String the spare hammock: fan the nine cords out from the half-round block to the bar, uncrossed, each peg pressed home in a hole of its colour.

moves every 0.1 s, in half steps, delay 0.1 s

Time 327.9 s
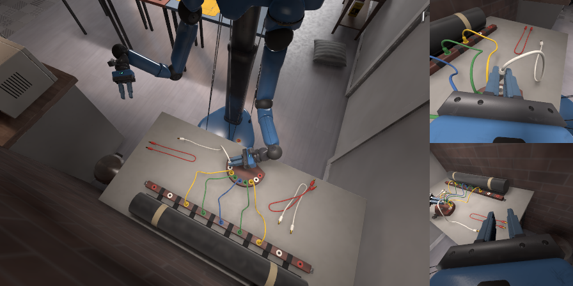C564 R387699406515542411401500484027e434728478 L515749337409541492498514599014e566733421

L507532499517494501500
L506524501513496499500
L504518502509498499500
L502510501
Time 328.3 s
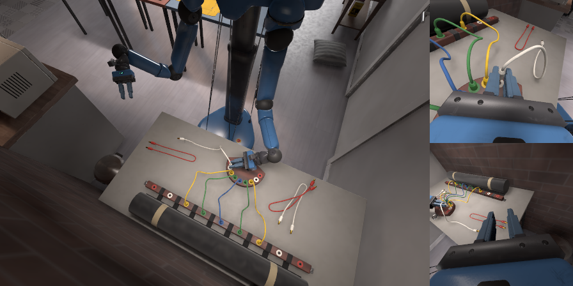C564 R387699406515542411401500484027e434728478 L517756337410542494494502600014e566733420

L500504500
hold
L500500500502500501500
hold
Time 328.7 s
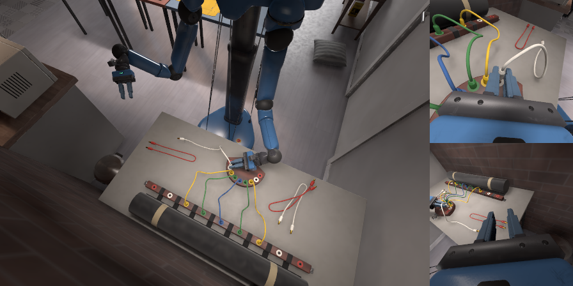C564 R387699406515542411401500484027e434728478 L517757337410542494494501600014e566733420

hold
L500502500498498499500
L500506500
L500510500
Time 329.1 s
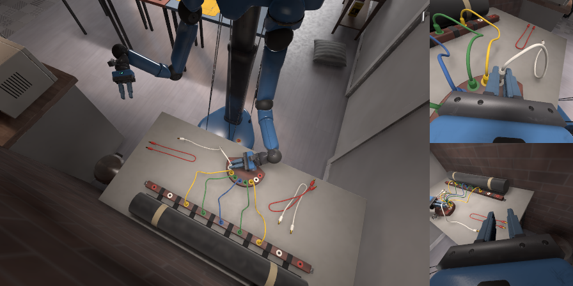C564 R387699406515542411401500484027e434728478 L517758337410542493493501600014e566733420

L500510500501500498500
L500510500
L502508501
L502506501
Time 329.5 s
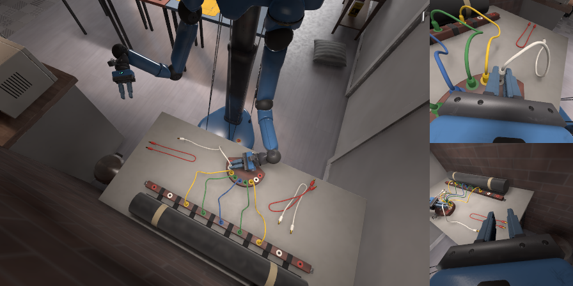C564 R387699406515542410401500484027e434728478 L516760337410543494493500600014e566733420

hold
hold
L502514501500490500500
L502524501501486498500
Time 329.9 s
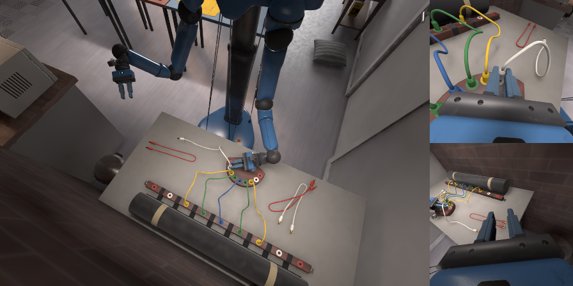C564 R387699406515542411401500484027e434728478 L516760337410542493492500600014e566733420

L500528500502506496500
L499530502502524494500
L500532500502504494500
L500528500502480494500
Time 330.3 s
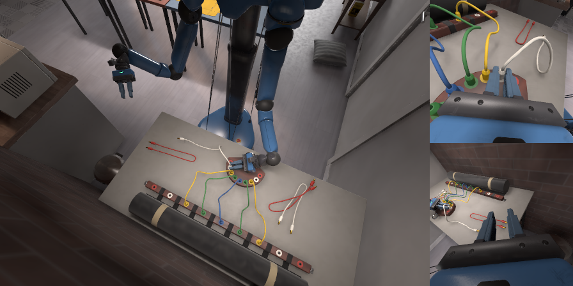C564 R387699406515542410401500484027e434728478 L517763337409542497497501600015e566732418

L501526503501490494500
L501522503501514494500
L499512502502512494500
L499504502503500497500
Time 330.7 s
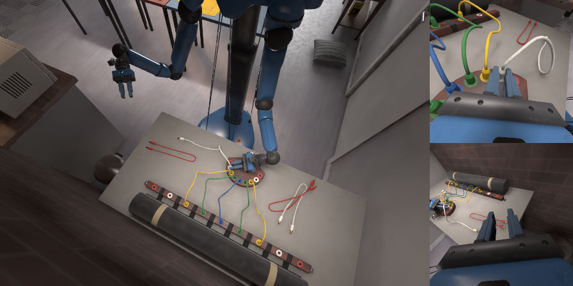C564 R387699406515542410401500484027e434728478 L517764337409542495495501600014e566732419

L499502502
L499500502501498498500
hold
hold
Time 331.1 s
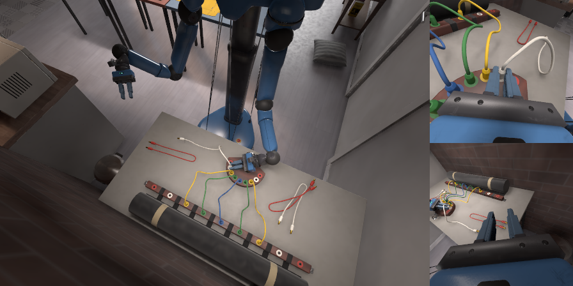C564 R387699406515542411401500484027e434728477 L517764337410543494493500600014e566733420

L501498503500500500500
L501494503
hold
hold
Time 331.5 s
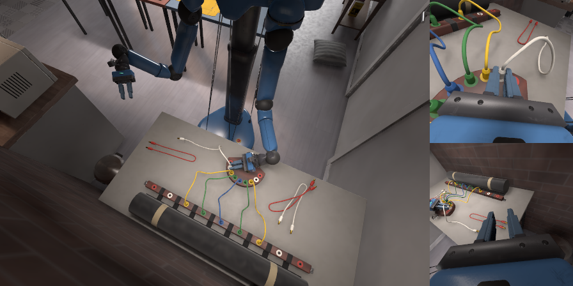C564 R387699405515542411401500484027e434728478 L517764337410543493493500600014e566733421

hold
L501494503500500500510
L501494503500500500508
hold
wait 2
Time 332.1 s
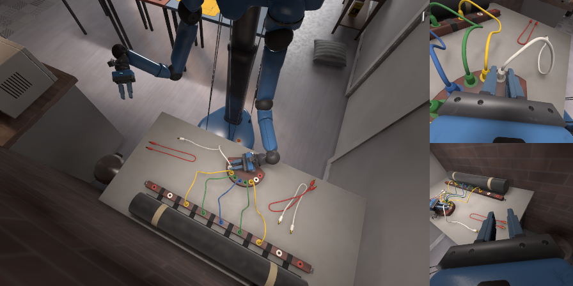C564 R387699405515542411401500484027e434728478 L517763337410543493493501600022e566733421

hold
R500484500 L512496498
R500456500 L532488501
R500444500 L557476505
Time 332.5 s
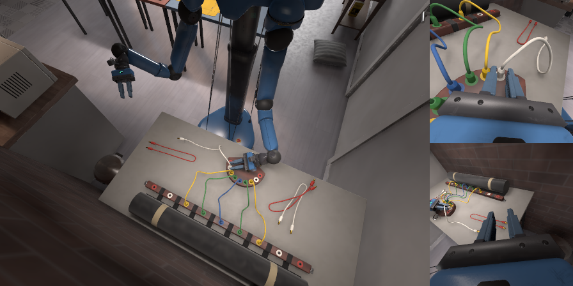C564 R387697406515542411401500484027e434728477 L519762337410543493493500600022e566733421

R502448501 L579468508
R502464501 L586450502500496500500
R500482500 L579426493500488500500
R500494500 L561406485500480500500
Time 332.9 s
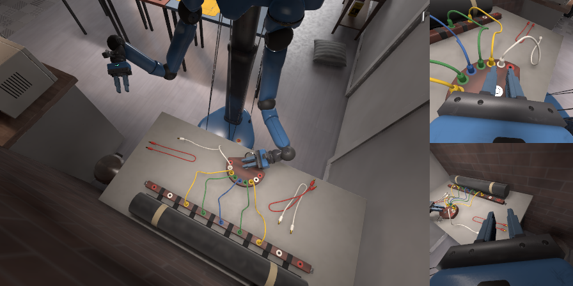C564 R387687406514542411401500484027e427724475 L535753338410543491490500599022e570733421

L542390479500476500500
L527384477499476502500
L524382475499478502500
L522380475500478500500
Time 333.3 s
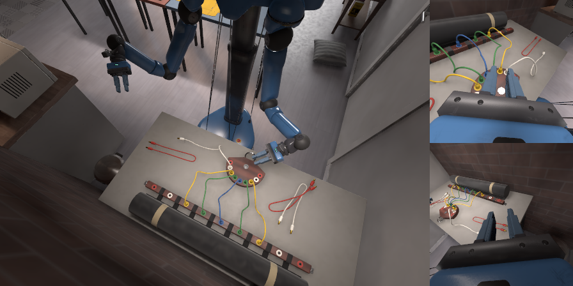C564 R387687406515542411401500484027e426724475 L545729333413543475472501596022e572732420

L520380474500476500500
L518392477499476502500
L515412480499478502500
L510442487499484502500
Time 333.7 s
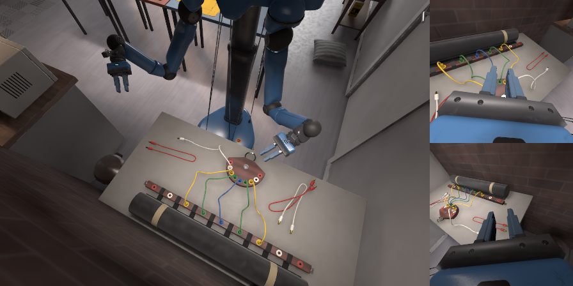C564 R387687406515542411401500484027e426724475 L549704328419543460456501590022e576729411

L502474494
L501494498500498500500
hold
hold
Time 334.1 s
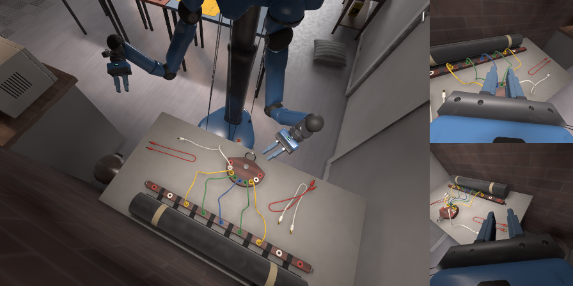C564 R387687406515542411401500484027e426724475 L550699326421543455451501587022e577728408

hold
B500501500
B504506500
B511515500
B519526500
B525535500
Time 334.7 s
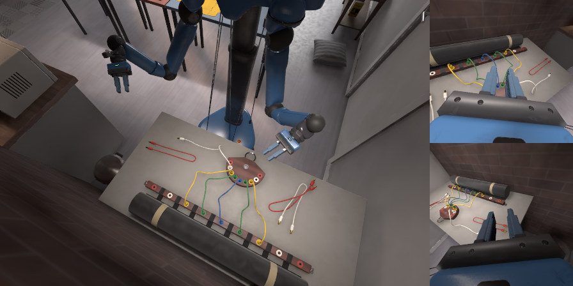C564 R388687404515542410401500484027e428724472 L551698325421543455451501587022e579728405

B530541500
B533545500
B533545500
B530541500
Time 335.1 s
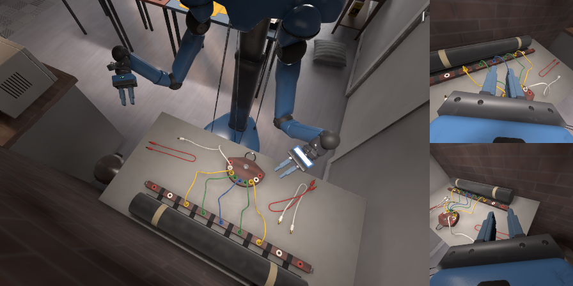C564 R399687383515542411401500484027e438724453 L562699304421543455451500587022e589728386

B526536500
B520528500
B513519500
B506508500
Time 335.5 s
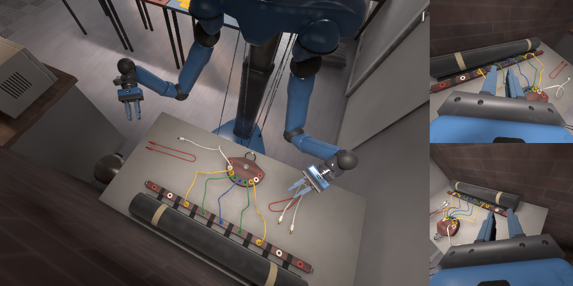C564 R409687365514543411401500484027e448724435 L572700286421543456451500587022e598728368

hold
hold
hold
hold
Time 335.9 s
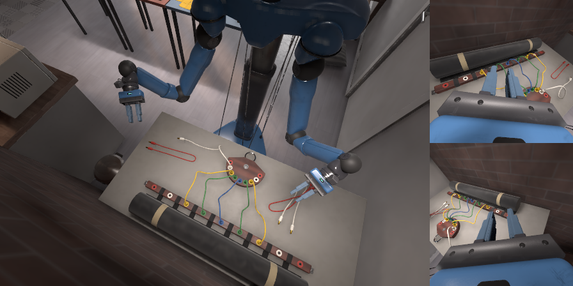C564 R409687364514542411401500484027e449724433 L572699285421543456451501587022e599728366

hold
hold
hold
hold
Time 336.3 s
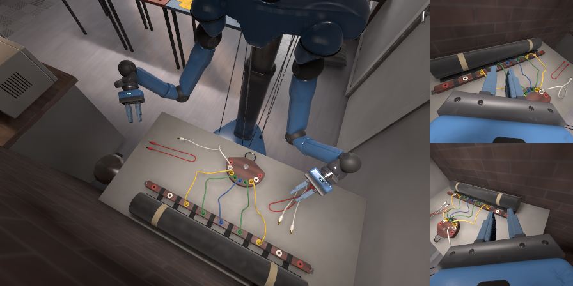C564 R410687363515542411401500484027e449724433 L573699284421543455451500587022e599728366

hold
R501510494502496510500
R503520484504492521500
R507530475506486535500
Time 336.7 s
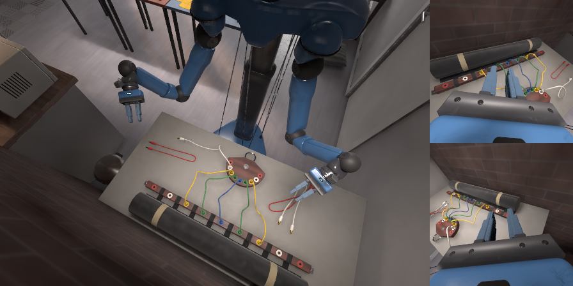C564 R409688363514543411402497483027e449724432 L572699285421543455451501587022e599728366

R508538471509482545500
R511546470511478550500
R516552472512474553500
R520556474512470553500
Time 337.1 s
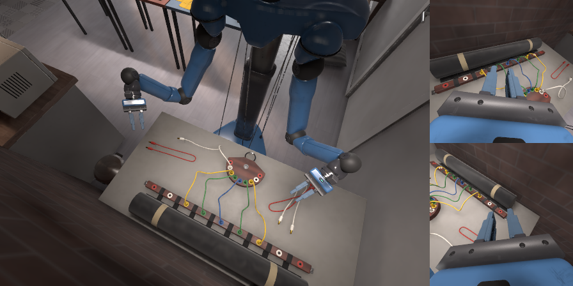C564 R411696357511553416410469469027e453725429 L573699284421543455451501587022e599728366

R523558477515470552500
R526558481515468550500
R526560485516464548500
R526560490520464545500
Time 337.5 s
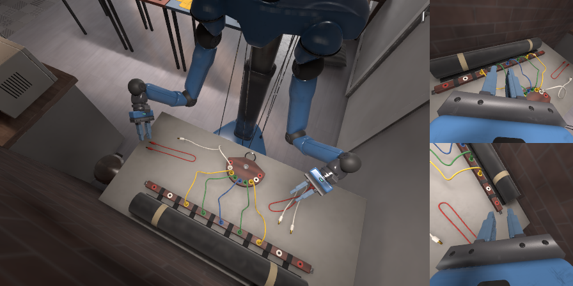C564 R416709352506565424439442446027e460728427 L572699284421543455451501587022e599728366

R527560492520462545500
R528558495519460543500
R529558499519458541500
R531556505522458540500
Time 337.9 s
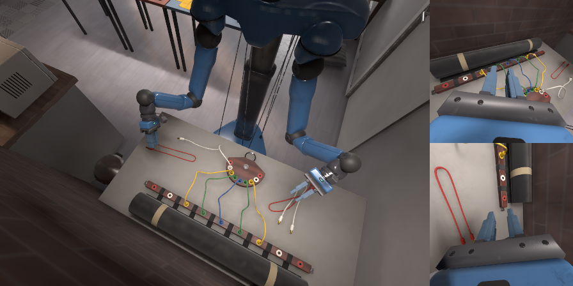C564 R422723349502576436479437425027e467730427 L572699284421543455451501587022e599728366

R530554506523456538500
R528552510522454535500
R528550512522454535500
R529548514523454534500
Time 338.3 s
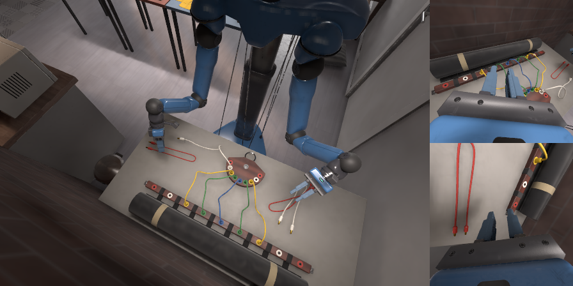C564 R429735351498586449524451416027e473732428 L573699284421543455451501587022e599728366

R528546516523454532500
R526544520526452531500
R525542522527450529500
R523540523526450526500
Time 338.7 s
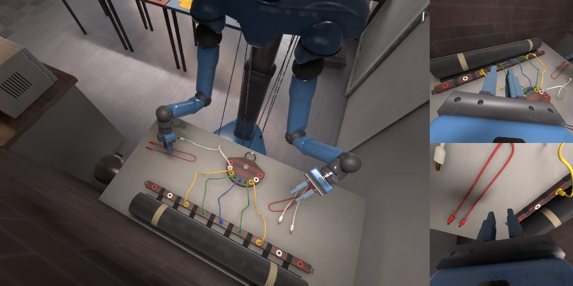C564 R435745354491593464562477425027e479733431 L573699284421543455451501587022e599728366

R520536524526452526500
R522534525526450524500
R519530526527450523500
R517528527529450523500
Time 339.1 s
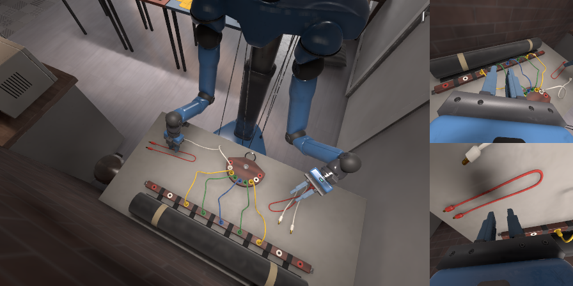C564 R440754359483596478588505453027e484734435 L572699284421543455451501587022e599728366

R517524527530450522500
R516522529531450520500
R512518527531450520500
R512516527531450518500
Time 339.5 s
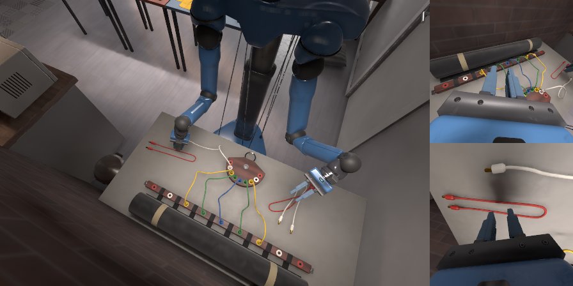C564 R443760365472596491596527493027e487735439 L573699284421543455451501587022e599728366

R510514528531450518500
R508510527534452517500
R508508527534452517500
R506504527535452515500
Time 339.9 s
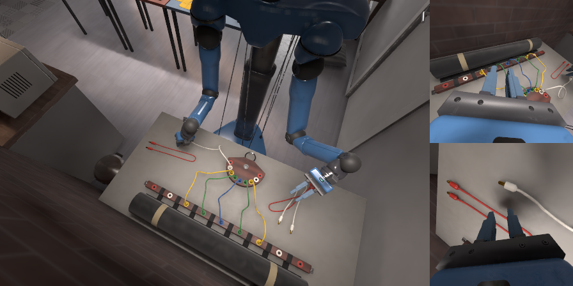C564 R446763372460592502586536536027e489735443 L573699284421543455451501587022e599728366

R504502526537452516500
R505498524537454516500
R502496525539454517500
R500494524541456516500
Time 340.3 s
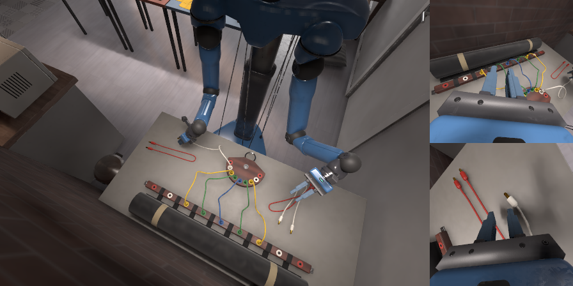C564 R447763377447584510561530573027e491735447 L572699284421543455451501587022e599728366

R499490523539458515500
R498490521535464511500
R497494516528474510500
R497500512521484507500
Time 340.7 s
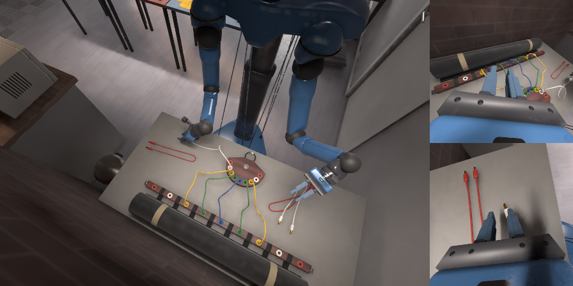C564 R447761382435575514532510594027e491735452 L573699284421543455451501587022e599728366

R498506510512492503500
R499506506506498501500
R500504504
hold
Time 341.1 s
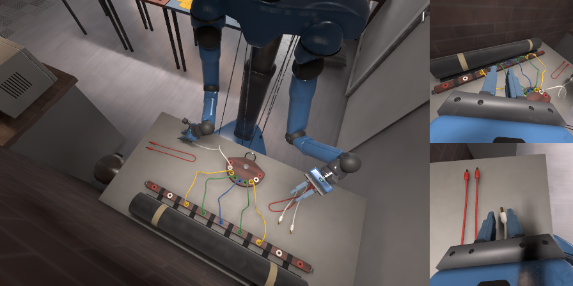C564 R446762384431571517524500597027e491735453 L572699284421543455451501587022e599728366

hold
R500500500
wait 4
R501500498
hold
hold
